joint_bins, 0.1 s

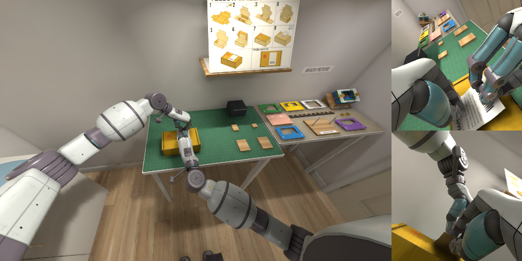R joints 21 24 -48 117 -69 -51 81, 615 -6 107, 85 4 -53, 53 2 85, 0, tips 22 48 152, 30 67 154, 6 66 153. L joints 73 30 -65 89 83 -65 -40, 692 -16 90, 0 -1 -100, -6 100 -1, 0, tips 19 -55 152, 29 -64 154, 5 -62 153. Torso joints 516. Base. Head -9 49. Camera 165 -11 686, 65 -10 -75, -15 -99 0

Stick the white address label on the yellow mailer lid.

128 128 128 129 130 128 126 0 128 128 128 128 128 128 128 128 128 128 128 128 128 128 128 128 0 128 128 128 128 128 128 128 128 128 128 128 128 128 128 128
